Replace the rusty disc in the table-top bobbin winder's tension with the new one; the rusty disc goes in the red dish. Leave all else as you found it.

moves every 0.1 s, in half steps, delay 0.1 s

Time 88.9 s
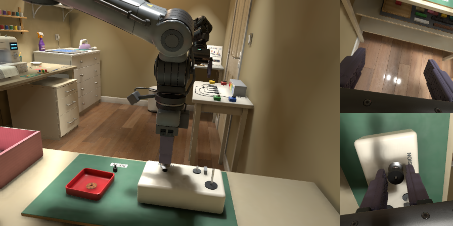C519 R504572374500600500475500597031e436476373 L532540500494572431400497505094e493496607

R500500500500390500500
R500500500500390500500
R500500500500390500500
R500500500500390500500
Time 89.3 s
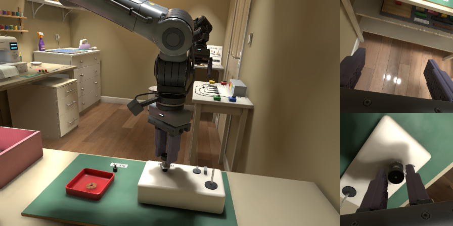C519 R504572374500600500416500555031e437473372 L532540500494572431400497505094e493496607

R500500500500390500500
R500500500500390500500
R500500500500392500500
R500500500500392500500
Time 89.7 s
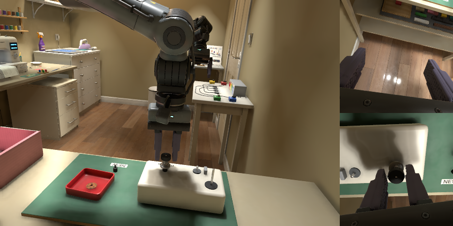C519 R504572374500600500403500474031e438471372 L532540500494572431400497505094e493496607

R500500500500390500500
R500500500500390500500
R500500500500390500500
R500500500500390500500
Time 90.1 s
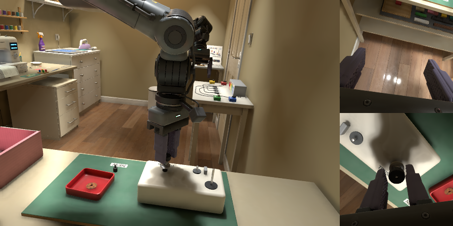C519 R504572374500600500454500411031e439470371 L532540500494572431400497505094e493496607

R500500500501390498500
R500500500500390500500
R500500500500390500500
R502500501500390500500
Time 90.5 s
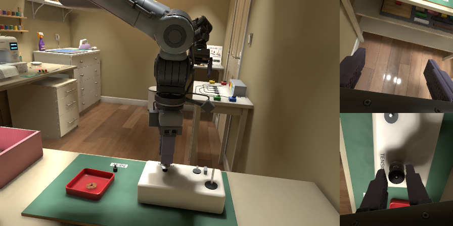C519 R504572374500600500535500406031e440468371 L532540500494572431400497505094e493496607

R500500500500390500500
R498500499500390500500
R498500499500416500500
R500498500500460500500
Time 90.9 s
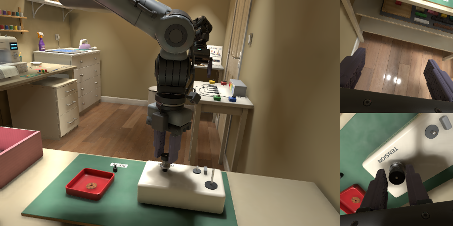C519 R504572374500600500592500461031e440466370 L532540500494572431400497505094e493496607

hold
hold
hold
R500500500500500500489
hold
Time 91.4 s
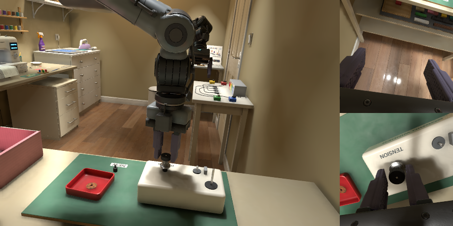C519 R504572374500600500596500471031e440466370 L532540500494572431400497505094e493496607

hold
hold
hold
hold
R500500500500526500500
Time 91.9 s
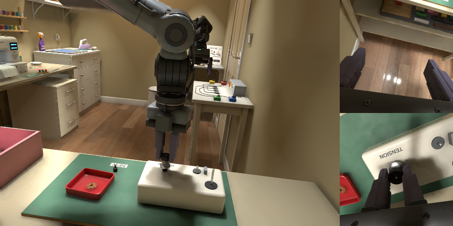C519 R504572374500600500596500471023e440466370 L532540500494572431400497505094e493496607

R500500500500570500500
R500500500502600501500
R500500500502608501500
R500500500500610500500
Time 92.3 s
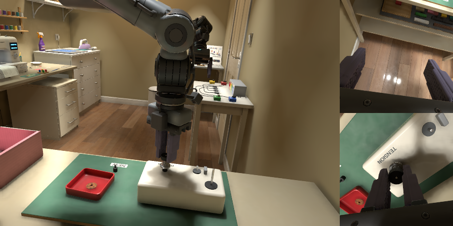C519 R504572374500600500566500425023e440468371 L532540500494572431400497505094e493496607

R499500502500610500500e500502500
R499500502500610500500
R499500502500610500500
R499500502500610500500
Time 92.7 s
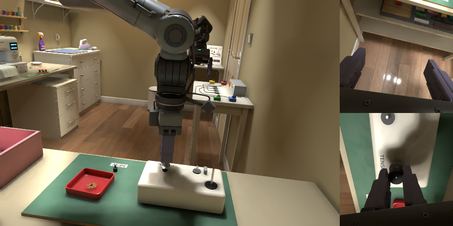C519 R504572373500600500488500401023e439469371 L532540500494572431400497505094e493496607

R499500502502610501500
R499500502502610501500
R499500502500608500500
R499500502500610500500
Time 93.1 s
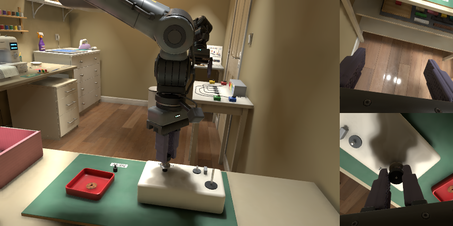C519 R504572373500600500413500451023e438471371 L532540500494572431400497505094e493496607

R499500502502610501500
R501500503502610501500
R501500503500610500500
R501500503500610500500
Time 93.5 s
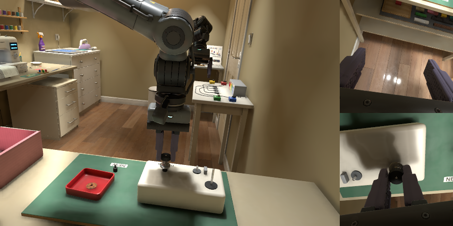C519 R504572373500600500405500532023e437473372 L532540500494572431400497505094e493496607

R501500503502610501500
R501500503502610501500
R501500503500610500500
R502500501500610500500
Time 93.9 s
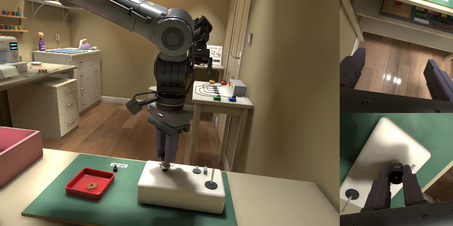C519 R504572373500600500452500588023e436475373 L532540500494572431400497505094e493496607

R502500501500608500500
R502500501500608500500
R502500501501610498500e495506502
R502500501500610500500
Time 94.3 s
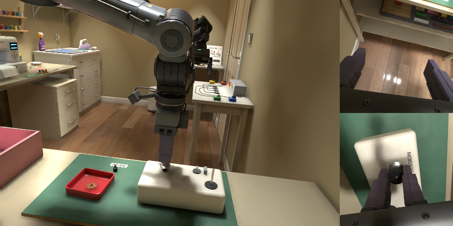C519 R504572374500600500532500595023e436478374 L532540500494572431400497505094e493496607

R502500501500610500500
R502500501500610500500
R502500501500610500500
R500500500501586498508
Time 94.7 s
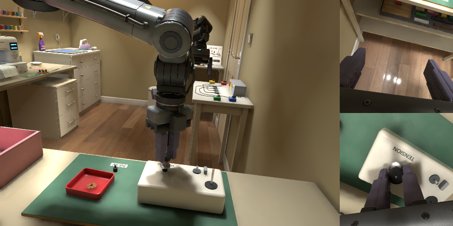C519 R504572374500600500592500540023e435481375 L532540500494572431400497505094e493496607

R500500500501542498500
hold
hold
hold
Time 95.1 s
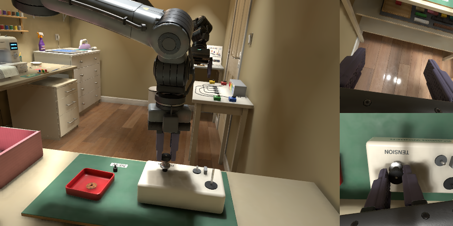C519 R504572374500600500599500512031e435482376 L532540500494572431400497505094e493496607

hold
R500500500500474500500
R500500500500430500500
R501500498500400500500
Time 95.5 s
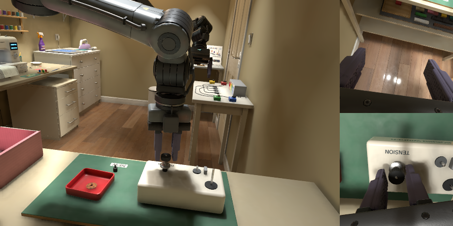C519 R504572374500600500596500527031e435481375 L532540500494572431400497505094e493496607

R500500500500392500500
R500500500500392500500
R500500500500390500500
R500500500500390500500
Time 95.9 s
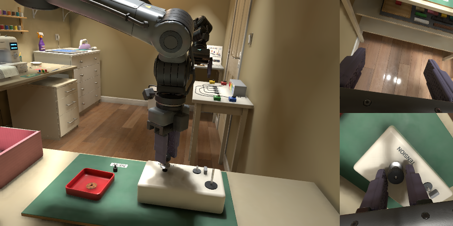C519 R504572374500600500546500589031e436478374 L532540500494572431400497505094e493496607

R500500500500390500500
R500500500500390500500
R500500500500390500500
R500500500500390500500
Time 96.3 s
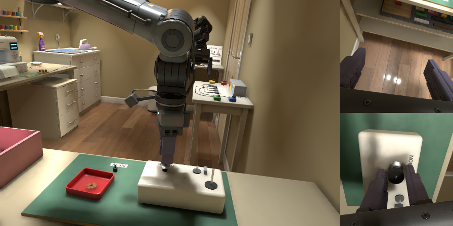C519 R504572374500600500455500589031e437475373 L532540500494572431400497505094e493496607

R500500500501390498500
R500500500501392498500
R500500500498390499500
R502498501500390500500
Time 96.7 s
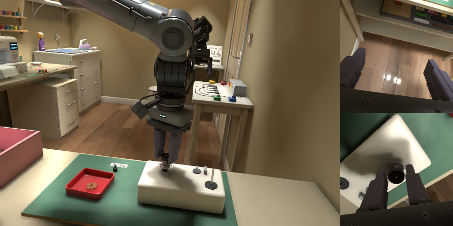C519 R504572373500600500407500537031e437473372 L532540500494572431400497505094e493496607

R500500500500390500500
R498500499500390500500
R499500502500390500500
R502500501500392500500
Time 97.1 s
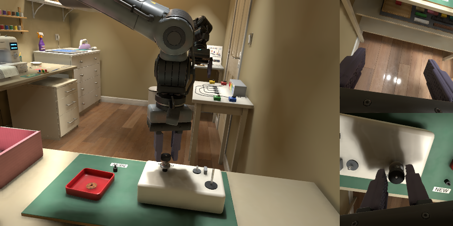C519 R504572374500600500416500446031e438471372 L532540500494572431400497505094e493496607

R500500500500390500500
R499500497501390498500
R499500497501390498500
R500500500500390500500
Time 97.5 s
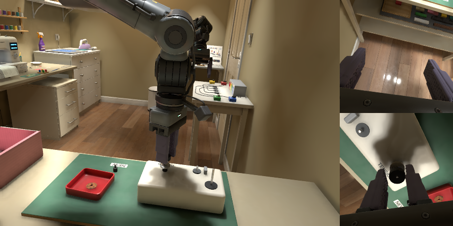C519 R504572373500600500473500404031e439469371 L532540500494572431400497505094e493496607

R501500503500390500500
R501500503500392500500
R500500500500392500500
R500500500500390500500
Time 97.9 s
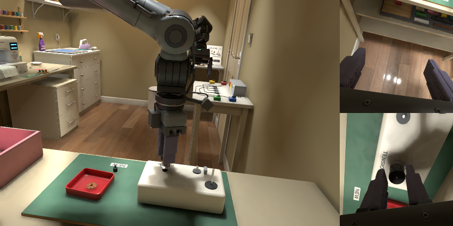C519 R504572374500600500562500421031e440468371 L532540500494572431400497505094e493496607

R500500500500390500500
R500500500500414500500
R500500500501460498500
R500500500500490500500
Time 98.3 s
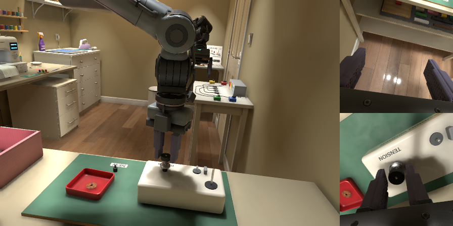C519 R504572374500600500595500470031e440467371 L532540500494572431400497505094e493496607

hold
hold
R500500500500500500489
hold
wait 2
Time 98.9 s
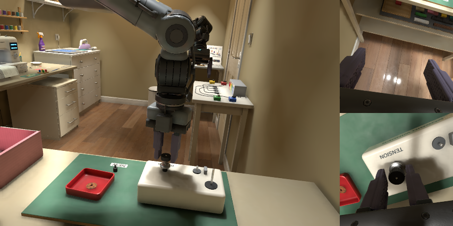C519 R504572374500600500596500471031e440467371 L532540500494572431400497505094e493496607

hold
hold
R500500500500526500500
R500500500500570500500
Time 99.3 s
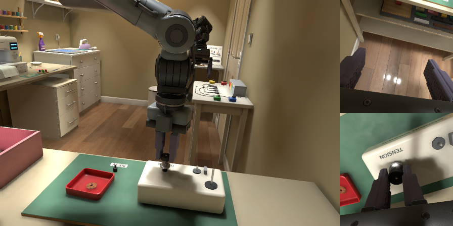C519 R504572374500600500595500468023e440467371 L532540500494572431400497505094e493496607

R500500500500600500500
R498500499500608500500e498500499
R498500499500610500500
R498500499500610500500
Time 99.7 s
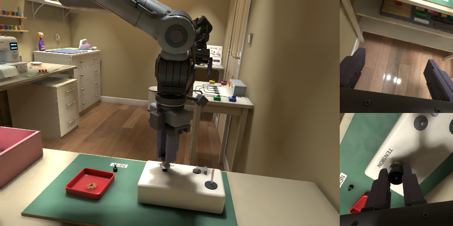C519 R504572374500600500549500413023e440468371 L532540500494572431400497505094e493496607

R499500502500610500500
R499500502500610500500
R499500502500610500500
R499500502500610500500
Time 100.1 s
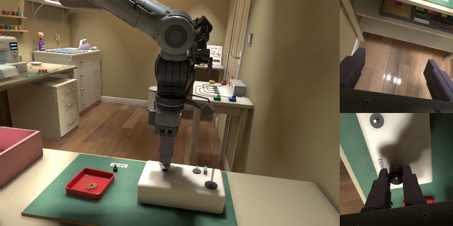C519 R505572373500600500467500406023e439469371 L532540500494572431400497505094e493496607

R499500502500610500500
R499500502502610501500
R499500502502610501500
R499500502500610500500
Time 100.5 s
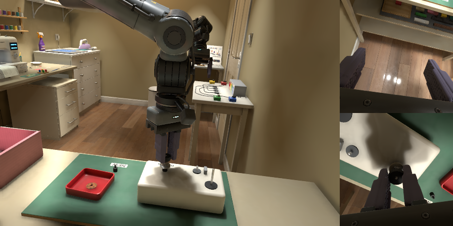C519 R504572373500600500408500461023e438471372 L532540500494572431400497505094e493496607

R501500503500608500500
R501500503500610500500
R501500503500610500500
R501500503502610501500
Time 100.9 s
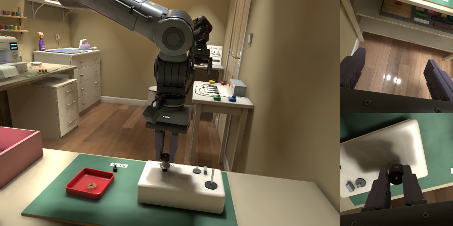C519 R504572373500600499409500542023e437474372 L532540500494572431400497505094e493496607

R501500503503610499500
R501500503500610500500
R502500501500610500500
R502500501500610500500
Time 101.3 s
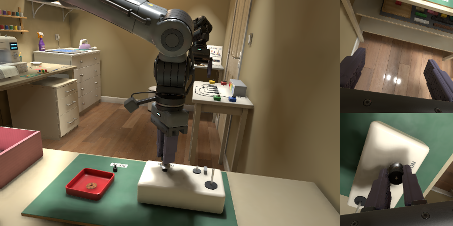C519 R504572373500600500481500598023e436476373 L532540500494572431400497505094e493496607

R502500501500610500500
R502500501501610498500
R502500501501610498500e496506503
R502500501500610500500
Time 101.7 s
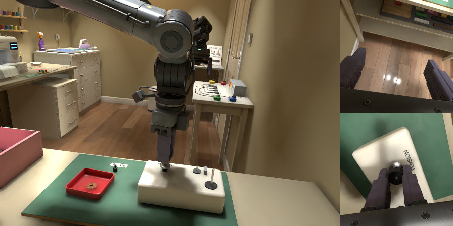C519 R504572374500600500552500586023e435479374 L532540500494572431400497505094e493496607

R503500499500610500500
R503500499500610500500
R501500498500584500508
R501498498500540500500
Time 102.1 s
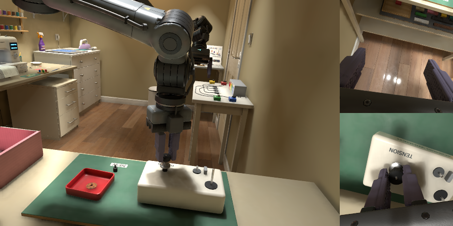C519 R504572374500600500599500517023e435482376 L532540500494572431400497505094e493496607

hold
hold
R500500500
R499500502500500500500
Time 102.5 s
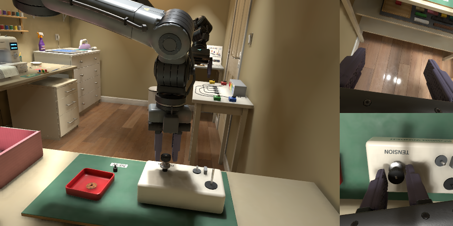C519 R504572373500600500599500512031e435482376 L532540500494572431400497505094e493496607

R499500502500476500500
R501500498500432500500
R501500498500402500500
R499500502500394500500
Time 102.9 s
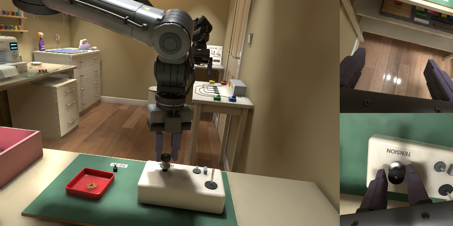C519 R504572373500600500585500553031e435480375 L532540500494572431400497505094e493496607

R499500502500392500500
R500500500500392500500
R500500500500392500500
R500500500500394500500
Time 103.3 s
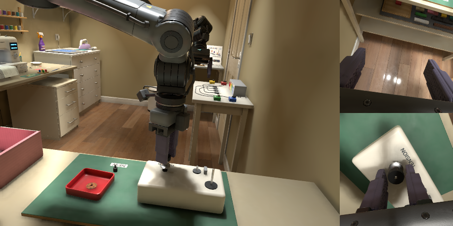C519 R504572374500600500529500596031e436477374 L532540500494572431400497505094e493496607

R500500500500394500500
R500500500500392500500
R500500500500392500500
R500500500500392500500
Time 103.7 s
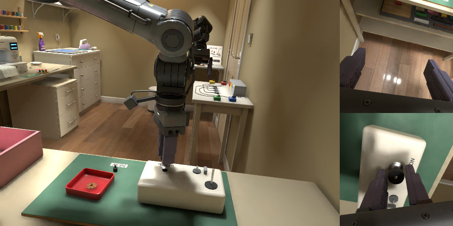C519 R504572374500600500450500586031e437475373 L532540500494572431400497505094e493496607

R500500500500394500500
R500500500500394500500
R500500500500392500500
R500500500500392500500
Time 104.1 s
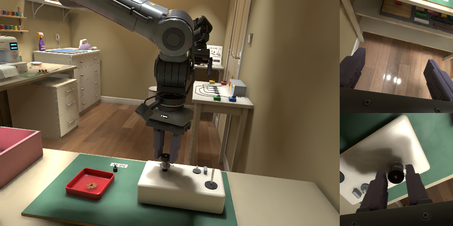C519 R504572374500600500403500523031e438473372 L532540500494572431400497505094e493496607

R500500500500418500500
R500500500500460500500
hold
hold
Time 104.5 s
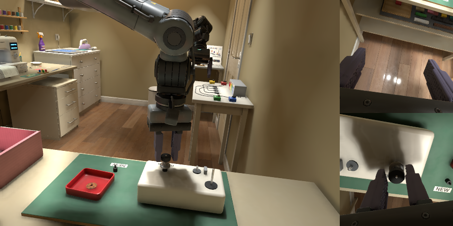C519 R504572374500600500403500474031e438472372 L532540500494572431400497505094e493496607

R500500500500502500487
hold
R500500500500500500500
hold
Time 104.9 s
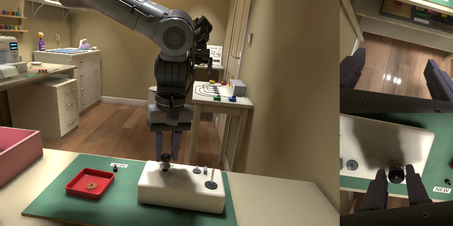C519 R504572374500600500403500475030e438472372 L532540500494572431400497505094e493496607

hold
hold
R500500500500508500500
R500500500500544500500
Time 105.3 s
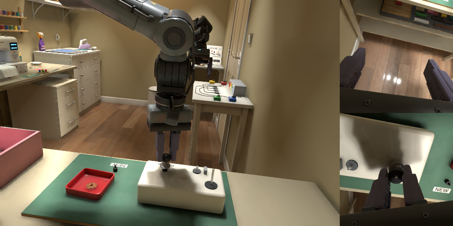C519 R504572374500600500403500477023e438472372 L532540500494572431400497505094e493496607

R500500500500584500500
R500500500500604500500
R500500500500606500500
R500500500500606500500
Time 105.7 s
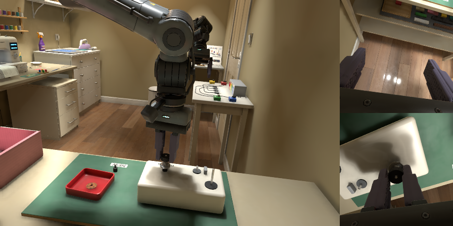C519 R504572374500600500417500555023e437474372 L532540500494572431400497505094e493496607

R500500500500606500500e497502501
R500500500500606500500
R500500500500606500500
R500500500500606500500
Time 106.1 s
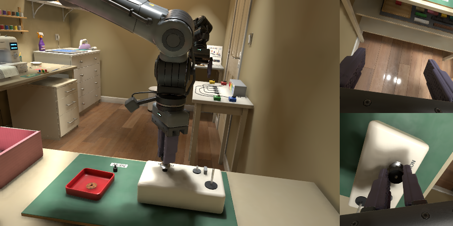C519 R504572374500600500472500596023e437475373 L532540500494572431400497505094e493496607

R500500500500606500500
R499500502500606500500
R499500502500606500500
R499500502500608500500
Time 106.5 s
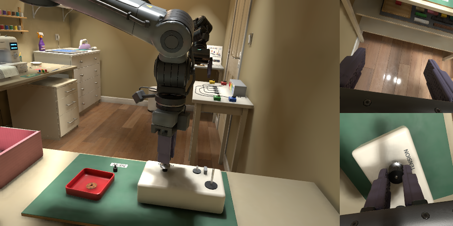C519 R504572373500600500550500587023e436478374 L532540500494572431400497505094e493496607

R500500500500608500500
R502500501501608498500
R502500501500600500500
R500500500500562500500
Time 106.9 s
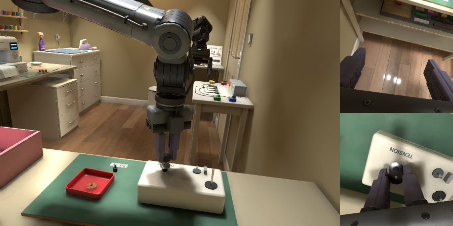C519 R504572374500600500597500526024e435481375 L532540500494572431400497505094e493496607

R500500500500524500500
hold
hold
R501500498500500500527
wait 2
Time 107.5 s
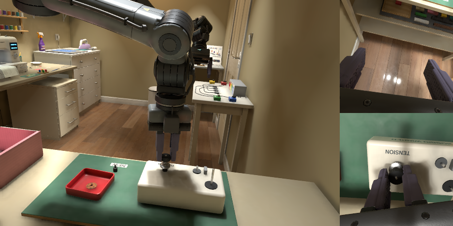C519 R504572374500600500599500516023e435482376 L532540500494572431400497505094e493496607

hold
hold
hold
R499498502500500500540
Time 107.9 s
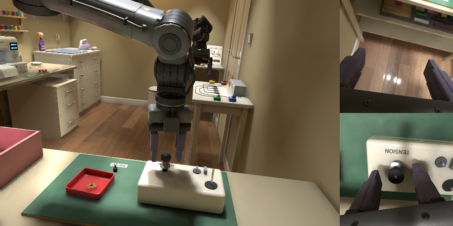C519 R504572373500600500599500516050e435482376 L532540500494572431400497505094e493496607

R499484502500496500540
R499468502500490500530
R493450505498484499500e488454477
R479438513496480495500e472434468
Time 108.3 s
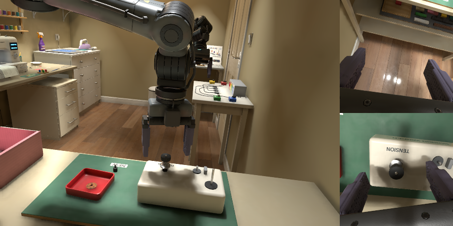C519 R503564375501600498597499525094e434477373 L532540500494572431400497505094e493496607

R456442521490482492500e450422467
R443458532485486489500e440414471
R453472531487490490500e457432483
R471484523492492493500e474460493
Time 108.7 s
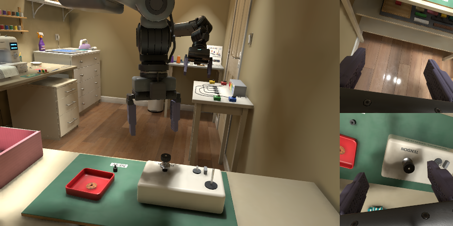C519 R493555380508599490594496534094e423460367 L532540500494572431400497505094e493496607

R481490517496494495500e476488498
R481490514496496495500e473506503
R477490512495496497500e471506502
R478490511495496497500e473504503
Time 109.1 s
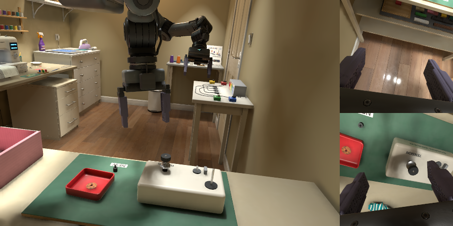C519 R489553383512598486592494538094e417459367 L532540500494572431400497505094e493496607

R479488513496496495500e467512507
R464482523490494492500e445524513
R451476530487492490500e427534521
R457478524489492491500
